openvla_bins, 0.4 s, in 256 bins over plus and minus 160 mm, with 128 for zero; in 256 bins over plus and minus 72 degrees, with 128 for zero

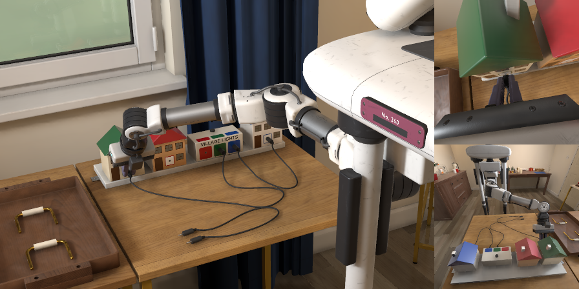R -240 71 1830, -19 55 81, 91 -21 35, 11. Base. Camera 878, -4 -91 -42

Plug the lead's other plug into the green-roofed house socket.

125 125 135 128 128 128 1 128 128 128
